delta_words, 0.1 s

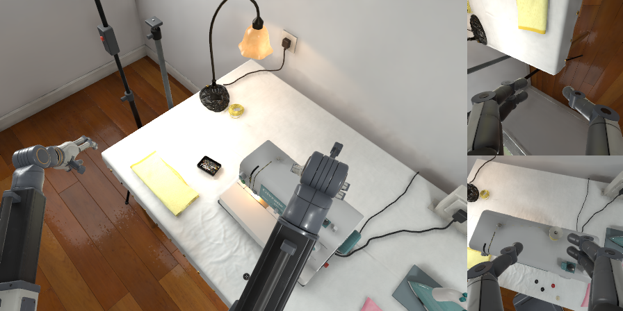R 224 688 396, 24 86 44, 87 1 -49, 70, tips 0 -44 145, 12 43 147, -12 43 147. L -479 912 619, 14 78 61, -60 55 -58, 55, tips 0 37 145, 12 -36 146, -12 -35 146. Camera 1072, 2 83 56, 100 -2 0

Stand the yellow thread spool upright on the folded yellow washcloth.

R right 14 down 6 near 15 cw 2 open 1t500500500i500501500m500500500 L right 0 open 1t500501500i500500500m500500500
